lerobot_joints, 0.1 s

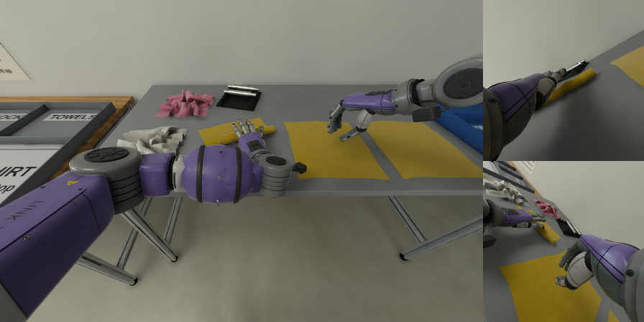R joints 111 72 -74 106 90 -50 -2, 559 -256 963, 14 10 -99, 81 57 17, 19, tips 15 30 124, 21 64 125, 4 63 125, -13 64 122. L joints 101 10 -96 94 1 -98 105, 603 -32 852, 52 9 -85, -80 -28 -53, 30, tips 57 -103 74, 27 -143 97, 4 -153 102, -18 -142 101. Torso joints 358. Base. Head 0 46. Camera 187 0 1238, 70 0 -72, 0 -100 0
{"right_j1.pos": 110.5, "right_j2.pos": 71.9, "right_j3.pos": -73.7, "right_j4.pos": 106.0, "right_j5.pos": 89.8, "right_j6.pos": -49.8, "right_j7.pos": -2.1, "right_grip.pos": 19, "right_thumb_x.pos": 14.9, "right_thumb_y.pos": 29.8, "right_thumb_z.pos": 124.4, "right_index_x.pos": 20.7, "right_index_y.pos": 63.7, "right_index_z.pos": 125.0, "right_middle_x.pos": 3.8, "right_middle_y.pos": 63.4, "right_middle_z.pos": 125.0, "right_ring_x.pos": -12.5, "right_ring_y.pos": 63.6, "right_ring_z.pos": 121.7, "left_j1.pos": 100.8, "left_j2.pos": 9.8, "left_j3.pos": -95.6, "left_j4.pos": 94.1, "left_j5.pos": 1.5, "left_j6.pos": -98.3, "left_j7.pos": 105.5, "left_grip.pos": 31, "left_thumb_x.pos": 57.3, "left_thumb_y.pos": -103.1, "left_thumb_z.pos": 74.3, "left_index_x.pos": 26.7, "left_index_y.pos": -142.9, "left_index_z.pos": 96.6, "left_middle_x.pos": 4.4, "left_middle_y.pos": -153.1, "left_middle_z.pos": 102.1, "left_ring_x.pos": -17.5, "left_ring_y.pos": -142.1, "left_ring_z.pos": 101.2, "t1.pos": 357.8, "forward.pos": 0.0, "left.pos": 0.0, "turn_left.pos": 0.0, "pan.pos": 0.0, "tilt.pos": 45.9}

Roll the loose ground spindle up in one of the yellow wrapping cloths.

{"right_j1.pos": 110.6, "right_j2.pos": 71.9, "right_j3.pos": -73.7, "right_j4.pos": 106.0, "right_j5.pos": 89.8, "right_j6.pos": -49.8, "right_j7.pos": -2.0, "right_grip.pos": 19, "right_thumb_x.pos": 15.0, "right_thumb_y.pos": 30.0, "right_thumb_z.pos": 124.2, "right_index_x.pos": 20.9, "right_index_y.pos": 64.0, "right_index_z.pos": 125.1, "right_middle_x.pos": 4.3, "right_middle_y.pos": 63.7, "right_middle_z.pos": 124.6, "right_ring_x.pos": -12.5, "right_ring_y.pos": 63.6, "right_ring_z.pos": 121.7, "left_j1.pos": 100.4, "left_j2.pos": 9.0, "left_j3.pos": -95.3, "left_j4.pos": 94.8, "left_j5.pos": 1.4, "left_j6.pos": -101.0, "left_j7.pos": 105.7, "left_grip.pos": 30, "left_thumb_x.pos": 55.9, "left_thumb_y.pos": -104.5, "left_thumb_z.pos": 74.8, "left_index_x.pos": 26.8, "left_index_y.pos": -143.3, "left_index_z.pos": 96.2, "left_middle_x.pos": 4.2, "left_middle_y.pos": -153.8, "left_middle_z.pos": 101.5, "left_ring_x.pos": -17.6, "left_ring_y.pos": -145.3, "left_ring_z.pos": 97.0, "t1.pos": 357.8, "forward.pos": 0.0, "left.pos": 0.0, "turn_left.pos": 0.0, "pan.pos": 0.0, "tilt.pos": 45.7}
